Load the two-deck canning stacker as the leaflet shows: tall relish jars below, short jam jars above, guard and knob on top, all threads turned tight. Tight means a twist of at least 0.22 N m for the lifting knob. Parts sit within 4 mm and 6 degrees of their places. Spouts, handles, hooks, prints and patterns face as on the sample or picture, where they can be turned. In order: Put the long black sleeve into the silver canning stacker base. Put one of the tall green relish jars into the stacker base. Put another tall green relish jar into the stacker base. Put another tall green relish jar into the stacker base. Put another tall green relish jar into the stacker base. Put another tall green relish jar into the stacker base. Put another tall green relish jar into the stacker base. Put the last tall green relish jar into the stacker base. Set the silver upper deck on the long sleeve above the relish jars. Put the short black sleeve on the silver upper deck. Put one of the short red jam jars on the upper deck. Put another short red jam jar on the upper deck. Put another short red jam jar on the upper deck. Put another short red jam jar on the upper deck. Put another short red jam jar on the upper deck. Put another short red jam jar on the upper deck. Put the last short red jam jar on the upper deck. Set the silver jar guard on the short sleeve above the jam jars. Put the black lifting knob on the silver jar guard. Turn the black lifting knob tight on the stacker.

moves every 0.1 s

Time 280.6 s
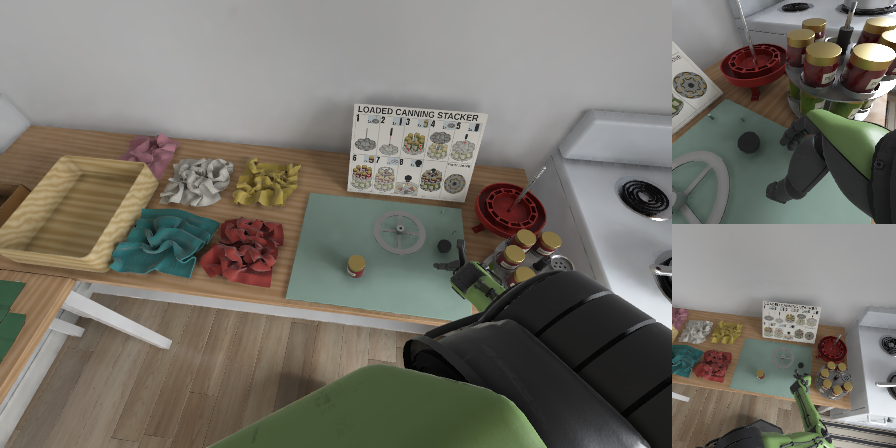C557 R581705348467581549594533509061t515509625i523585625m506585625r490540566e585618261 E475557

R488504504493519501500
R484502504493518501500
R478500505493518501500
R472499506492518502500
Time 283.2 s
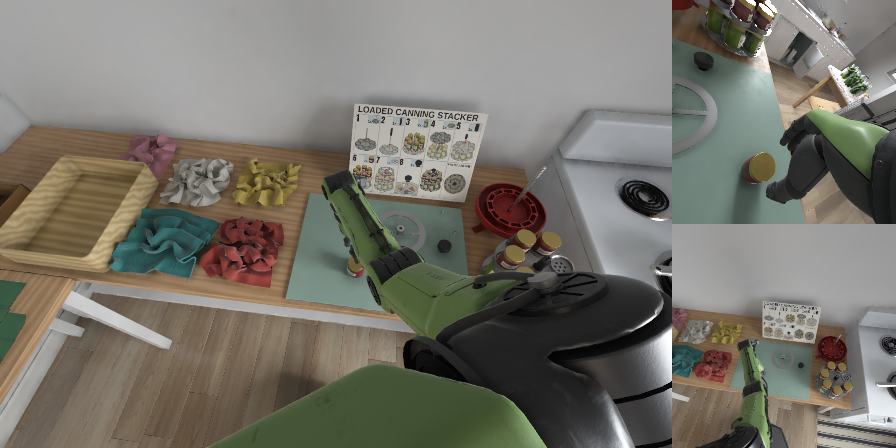C557 R514689350484599500567511426061t515509625i523585625m506585625r490540566e526620302 E475557

hold
hold
hold
R501505500
R502512500
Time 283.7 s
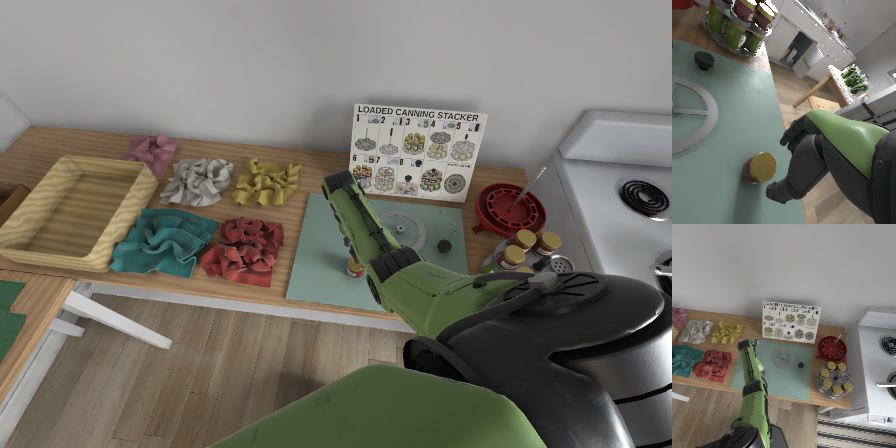C557 R514690351484599500567511426061t515509625i523585625m506585625r490540566e526620303 E475557

R502521500500501500500
R501526501500502500500
R500525500500502500500
R499521500501502500500
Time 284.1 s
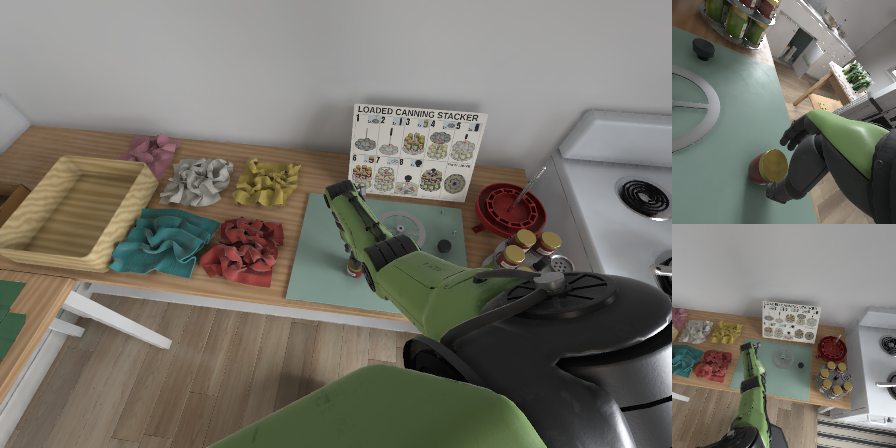C557 R515700351484599500565511425061t515509625i523585625m506585625r490540566e523616307 E475557

R500515500501502500500
R500510500
R500506500500501500500
hold
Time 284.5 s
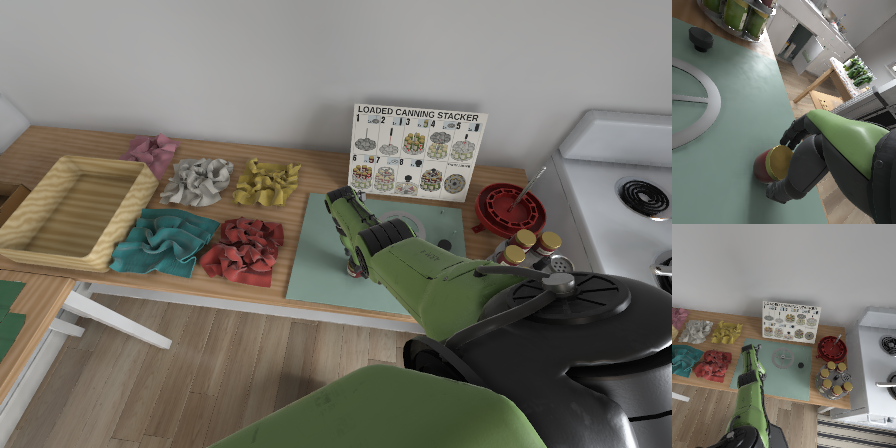C557 R515704351484599501564512424061t515509625i523585625m506585625r490540566e520612312 E475557

R500501500
hold
Rt500505500i500495500m500495500
hold
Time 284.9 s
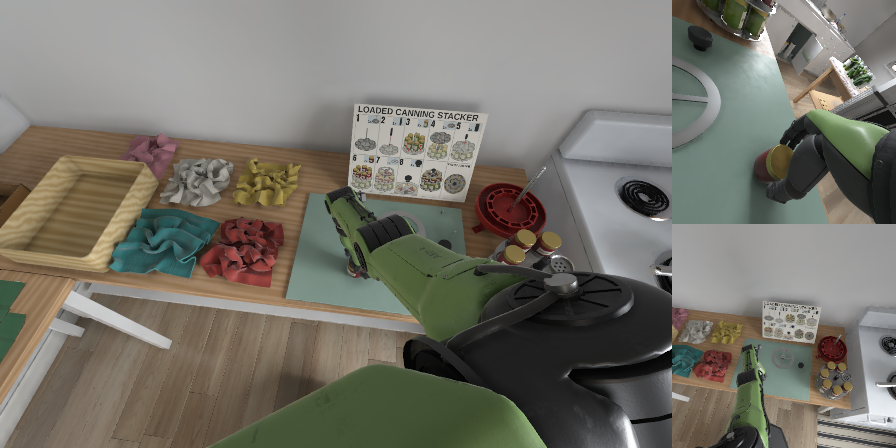C557 R515705351484599501563511424059t515510625i523584625m506584625r490540566e520611313 E475557

Rm500495500
Rt500504500i500495500m500495500
Rt500504500i500495500m500495500
Ri500495500m500495500
Rt500499500i501500500m500499500
